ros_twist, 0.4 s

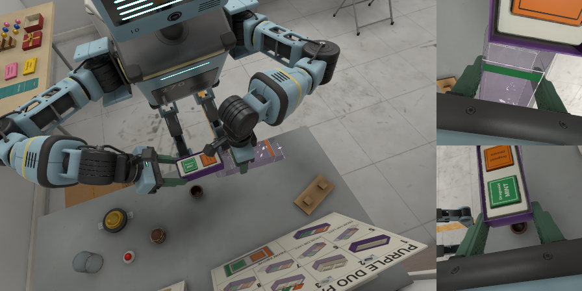R 485 -132 206, 2 71 -71, 100 -4 -1, 57. L 500 41 155, 0 -1 -100, -99 10 0, 62. Camera 807 -90 785, -51 13 -85, 38 92 -9

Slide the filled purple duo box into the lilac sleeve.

right_twist: {linear: {x: 0.029, y: -0.003, z: -0.080}, angular: {x: 0.00, y: 0.00, z: 0.29}}
right_gripper: {position: 0.048}
left_twist: {linear: {x: 0.001, y: 0.000, z: 0.001}, angular: {x: 0.00, y: 0.00, z: 0.00}}
left_gripper: {position: 0.054}
